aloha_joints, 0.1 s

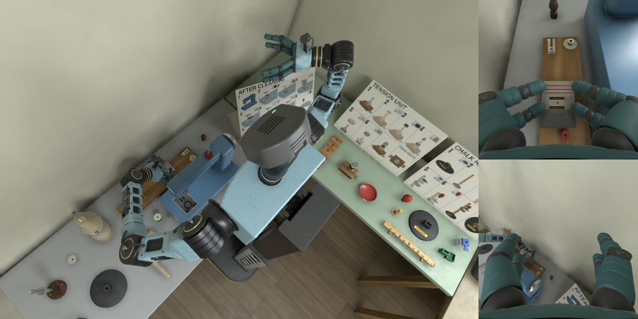R joints 13 61 65 142 -65 89 -78, 304 -266 614, 78 56 -28, 61 -79 10, 112, tips 19 -66 131, 19 66 131, -19 66 131, -19 -66 131. L joints 32 41 -59 81 97 -55 12, 449 97 50, -1 -70 -71, -100 2 0, 30, tips 19 23 109, 19 -23 109, -19 -27 111, -19 27 111. Torso joints 806. Base. Camera -2 308 1290, 18 -35 -92, -73 -68 12
[0.563, 0.708, -1.024, 1.416, 1.690, -0.957, 0.209, 0.27, 0.019, 0.023, 0.109, 0.019, -0.023, 0.109, -0.019, -0.027, 0.111, -0.019, 0.027, 0.111, 0.225, 1.062, 1.143, 2.471, -1.140, 1.552, -1.369, 1.00, 0.019, -0.066, 0.131, 0.019, 0.066, 0.131, -0.019, 0.066, 0.131, -0.019, -0.066, 0.131, 0.806, 0.000, 0.000, 0.000]

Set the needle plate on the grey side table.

[0.566, 0.718, -1.022, 1.434, 1.689, -0.961, 0.223, 0.27, 0.019, 0.024, 0.109, 0.019, -0.023, 0.109, -0.019, -0.017, 0.104, -0.019, 0.015, 0.102, 0.226, 1.062, 1.144, 2.471, -1.139, 1.553, -1.368, 1.00, 0.019, -0.066, 0.131, 0.019, 0.066, 0.131, -0.019, 0.066, 0.131, -0.019, -0.066, 0.131, 0.806, 0.000, 0.000, 0.000]
